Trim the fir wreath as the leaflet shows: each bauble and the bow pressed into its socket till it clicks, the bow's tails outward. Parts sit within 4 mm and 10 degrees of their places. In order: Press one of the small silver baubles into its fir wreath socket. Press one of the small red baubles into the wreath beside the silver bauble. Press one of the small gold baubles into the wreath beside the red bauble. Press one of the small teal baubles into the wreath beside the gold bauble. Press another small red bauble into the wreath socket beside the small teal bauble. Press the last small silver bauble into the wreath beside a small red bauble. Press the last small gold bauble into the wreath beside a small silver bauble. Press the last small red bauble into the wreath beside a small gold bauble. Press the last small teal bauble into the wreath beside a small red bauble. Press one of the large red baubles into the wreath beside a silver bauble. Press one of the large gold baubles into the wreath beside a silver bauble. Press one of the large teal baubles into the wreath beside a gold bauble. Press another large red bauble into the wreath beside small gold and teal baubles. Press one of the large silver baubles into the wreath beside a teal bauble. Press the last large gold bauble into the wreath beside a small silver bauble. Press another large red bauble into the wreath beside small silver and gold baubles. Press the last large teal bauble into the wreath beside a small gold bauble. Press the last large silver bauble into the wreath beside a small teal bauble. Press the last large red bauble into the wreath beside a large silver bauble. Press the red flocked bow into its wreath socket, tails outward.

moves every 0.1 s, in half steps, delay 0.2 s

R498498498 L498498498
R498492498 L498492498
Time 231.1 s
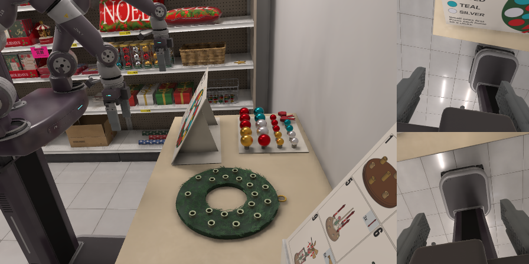C528 R425604470501600500491500400094e383495452 L454584567501600500490500400094e397494545

R498478498e500482500 L498478498e500482500
R498464498e500464500 L498462498e500464500
R498456498e502456502 L496454498e502454500
R498460498e504458502 L496458498e502456500
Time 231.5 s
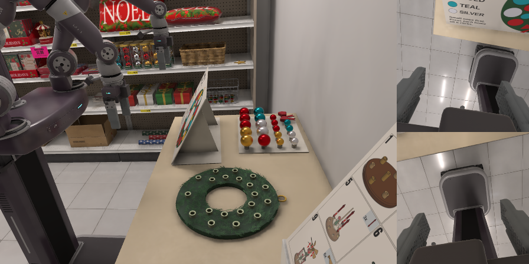C528 R425599470501600500491500400094e382491452 L454579567501600500490500400094e396490545

R498470498e504470502 L498470498e502470500
hold
hold
hold
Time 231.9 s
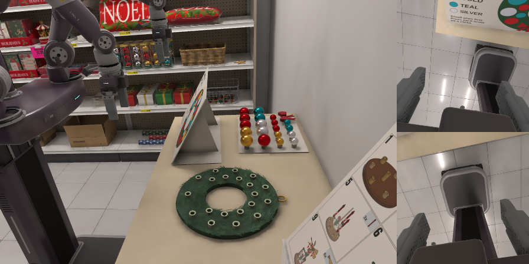C528 R425594470501600500491500400094e383485452 L454574567501600500490500400094e397484545

hold
hold
B500500499
B500502495
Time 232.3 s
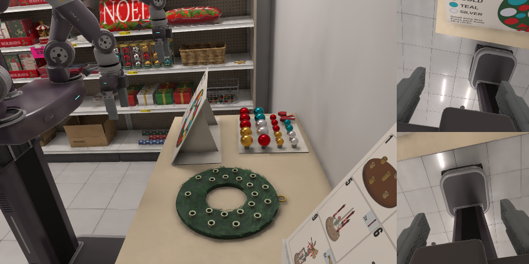C528 R425594470501600500491500400094e383485452 L454574567501600500490500400094e397484545

B500505488
B500508481
B499511474
B499514467
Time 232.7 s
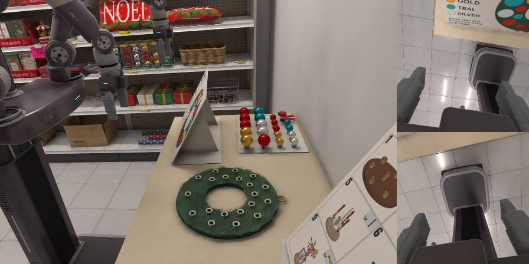C528 R425594469501600500488500401094e382485452 L457574564501600500487500401094e399484545

B500516460
B500519454
B500521448
B500523442
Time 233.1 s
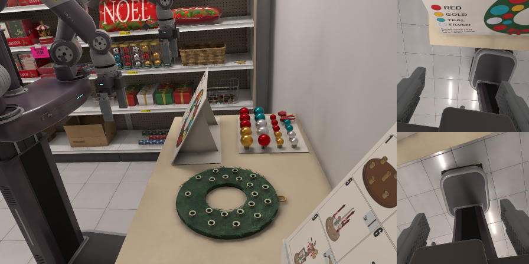C528 R423594466501600500477500403094e379485454 L465574557501600500476500403094e405484545

B500526437
B500528432
B500530427
B500531423
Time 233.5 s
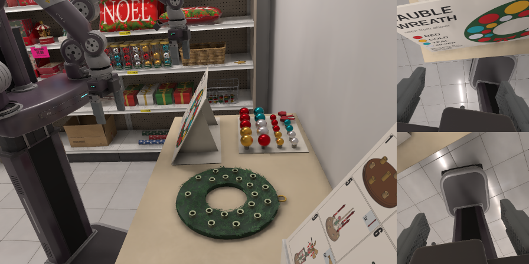C528 R419594461501600500457500410094e374485458 L479574542501600500457500410094e416484542

B500532420
B500533418
B500535415
B501536413
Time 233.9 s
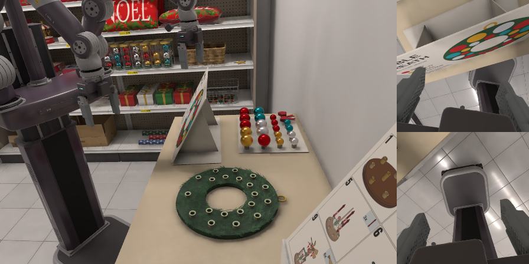C528 R413594457501600500437500422094e368485464 L490574521500600500437500422094e429484536

B501536412
B501536413
B501536412
B501535413
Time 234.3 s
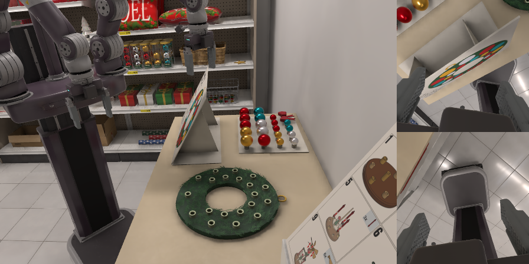C528 R407594454501600500421500438094e364485472 L497574499500600500421500438094e442484526

B500535414
B500534416
B500533419
B501531423
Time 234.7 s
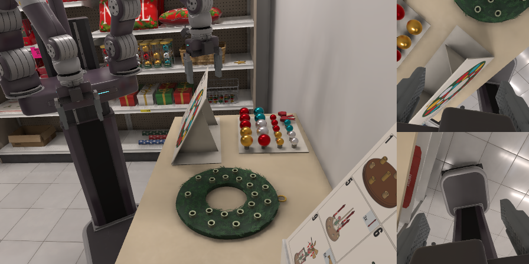C528 R398594452501600500407500462094e362485480 L497574471500600500407500463094e451484514

B501530426
B500529430
B500527434
B500525439
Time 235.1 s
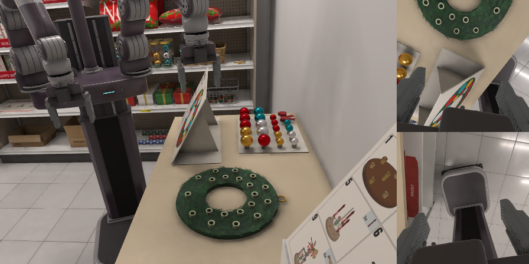C528 R392594452500600500402500483094e363485488 L492574450500600500401500483094e456484501

B500522445
B499520451
B499517458
B500515464
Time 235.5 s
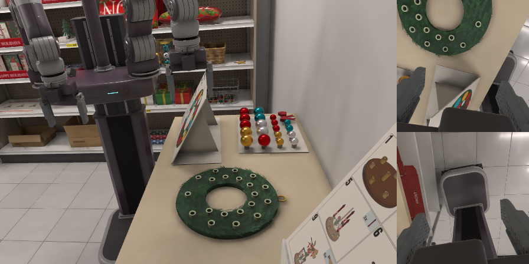C528 R388594454500600499400500497094e364485493 L487574437500600500400500497094e458484492

B500512471
B500509477
B499506485
B500503492
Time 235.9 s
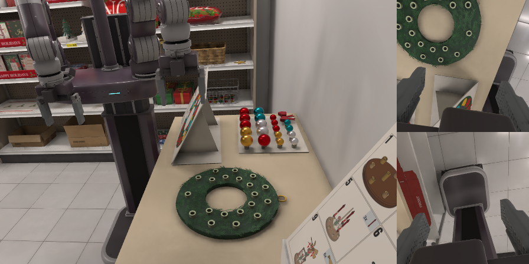C528 R385594454500600499400500506094e365485496 L482574429500600500400500506094e459484486

hold
hold
hold
hold
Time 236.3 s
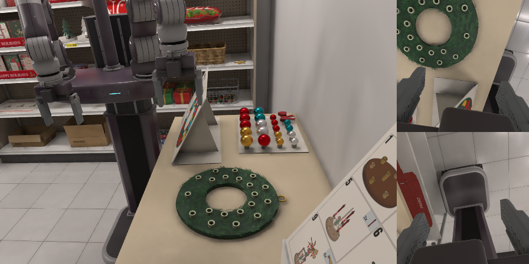C528 R384594455500600499400500507094e365485497 L481574428500600499400500508094e459484485

hold
hold
hold
E502500
E517502
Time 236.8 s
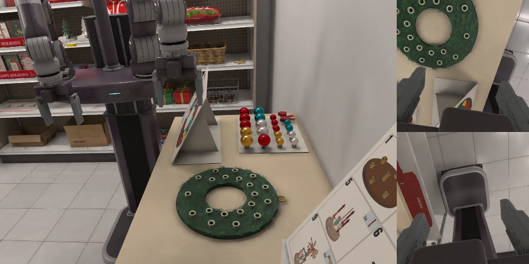C528 R384594455500600499400500507094e365485497 L481574428500600499400500507094e459484485

E544504
E578507
E611510
E636512
E651513
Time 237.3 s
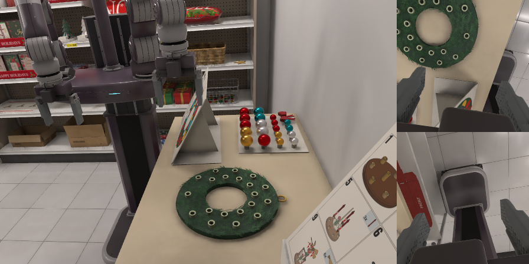C528 R384594455500600499400500507094e365485497 L481574428500600499400500507094e459484485

E654513
E646513
E627511
E598509
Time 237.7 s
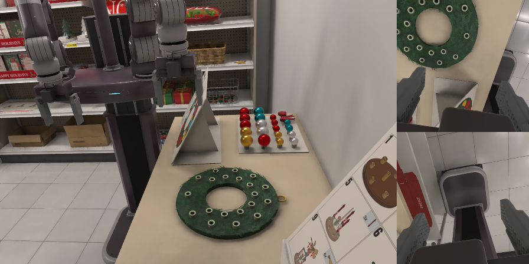C528 R384594455500600499400500507094e365485497 L481574428500600499400500507094e459484485

E562505
hold
hold
hold
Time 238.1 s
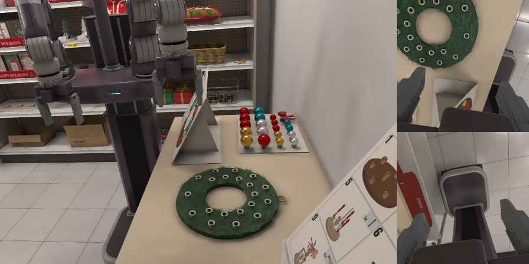C528 R384594455500600499400500507094e365485497 L481574428500600499400500507094e459484485

hold
hold
hold
L509504512500496500500
L524514523500492500500
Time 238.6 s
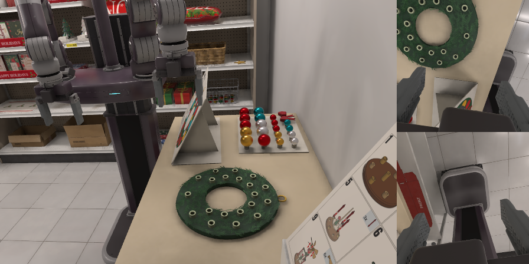C528 R384594455500600499400500507094e365485497 L481574428500600499400500507094e459484485

L543524537500486500500
L556530549499480498500
L566536558497474499500
L572540562497472499500
